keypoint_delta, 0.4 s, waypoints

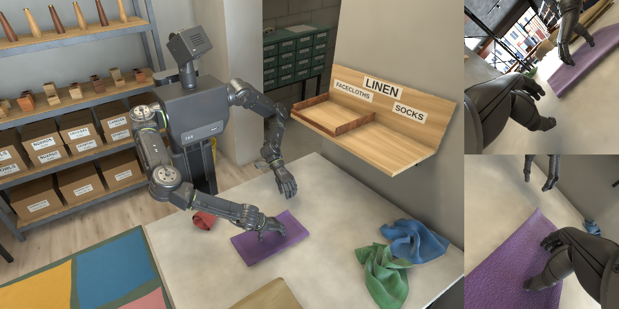R 76 885 687, 0 100 0, 88 0 48, 68, tips 12 -1 104, 17 80 105, 3 79 105, -11 80 102, -23 80 90. L 161 850 865, 13 94 -32, -36 34 87, 44, tips 13 -11 104, 18 -67 105, 3 -67 105, -11 -68 102, -23 -70 91. Base. Camera 907, -4 58 81, 100 8 0

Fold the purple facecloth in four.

R500504500504500502496500498t500501500i500499500m500499500r500499501l500500500 L501500500498502503502499495t500500500i500500500m500500500r500500500l500500500 B500500500
